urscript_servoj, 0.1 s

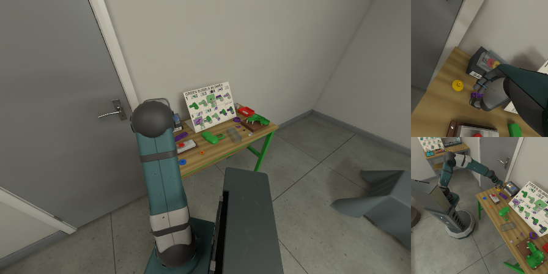R joints 64 24 100 20 1, 332 -533 89, 0 1 -100, 42 -91 -1, 20, tips 15 29 125, 24 65 125, 7 64 125. Torso joints 485. Base. Head -78 40. Camera -43 90 647, 16 -75 -64, -98 -21 0
servoj([1.1256, 0.4143, 1.7469, 0.3415, 0.0141])
rq_move(202)
set_thumb([0.015, 0.029, 0.125])
set_index([0.024, 0.065, 0.125])
set_middle([0.007, 0.064, 0.125])
set_torso([0.485])
set_base([0.000, 0.000, 0.0000])
set_head([-1.3637, 0.7002])

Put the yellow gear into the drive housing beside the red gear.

servoj([1.0746, 0.5148, 1.6613, 0.3180, 0.0092])
set_index([0.024, 0.064, 0.125])
set_base([0.000, 0.000, 0.0005])
